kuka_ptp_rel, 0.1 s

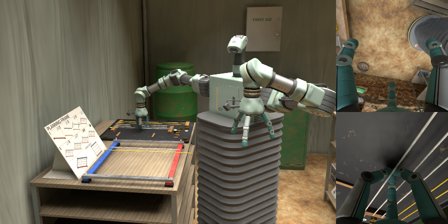R joints 79 103 -109 69 -97 75 -105, 173 -755 26, 0 0 -100, -68 -73 0, 0, tips 0 -9 147, 7 4 147, -7 4 147. L joints 119 72 -91 107 -132 147 -111, 383 415 328, 0 0 -100, 0 -100 0, 142, tips 0 82 147, 71 -41 147, -71 -41 147. Torso joints 356. Base. Camera 1301 1243 743, -54 -80 -26, -83 56 -2

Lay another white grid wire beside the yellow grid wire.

R: PTP_REL {A1 -0.46, A2 0.51, A3 1.85, A4 0.51, A5 -1.20, A6 1.57, A7 -0.24}
R: GRIP(0.0)
